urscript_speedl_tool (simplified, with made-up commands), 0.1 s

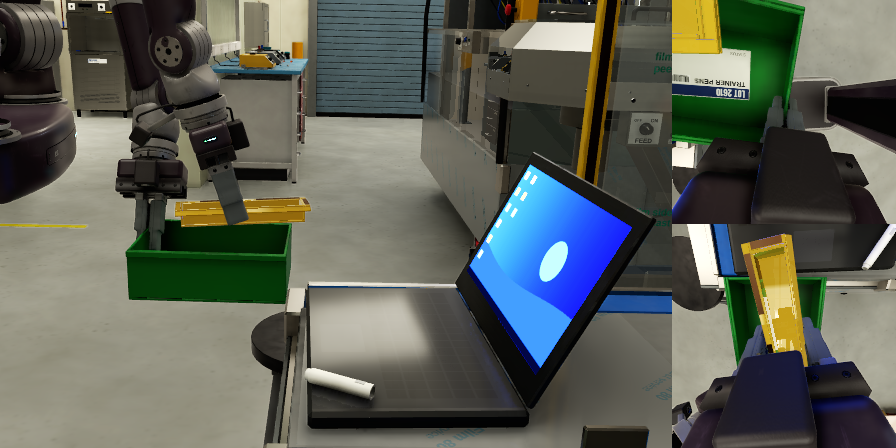R -134 243 909, 28 96 6, 20 0 -98, 51. L -268 312 954, 1 88 -47, -100 0 -2, 8. Camera 1206, 1 28 96, 100 -2 0

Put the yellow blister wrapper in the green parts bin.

right: speedl(in_tool([-0.098, -0.004, -0.027, -0.08, 0.04, 0.26]), a=5)
right: rq_move(121)
left: speedl(in_tool([0.000, 0.000, 0.000, 0.00, 0.00, 0.00]), a=5)
left: rq_move(239)
